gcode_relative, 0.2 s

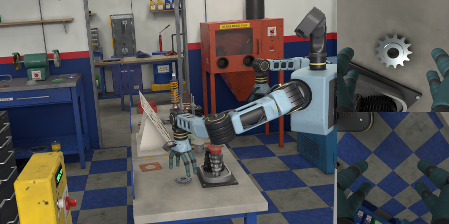R 413 -221 1003, 0 0 -100, 100 1 0, 66, tips 19 -41 131, 19 41 131, -19 42 131, -19 -41 131. L 497 333 860, 0 0 -100, 97 -25 0, 105, tips 19 60 132, 19 -61 132, -19 -61 132, -19 61 132. Base. Camera -544 1620 1517, 63 -74 -24, -77 -64 -7

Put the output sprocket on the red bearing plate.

T1 G91 G1 X0.0 Y0.0 Z0.0 A0.0 B0.0 C0.0 S66.8
T2 G91 G1 X0.2 Y-1.4 Z-5.6 A0.0 B0.0 C0.0 S86.2
T2 M100 (thumb) 0.0 -1.8 -0.7
T2 M100 (index) 0.0 1.2 -0.7
T2 M100 (middle) 0.0 1.0 -0.8
T2 M100 (ring) 0.0 -1.2 -0.7
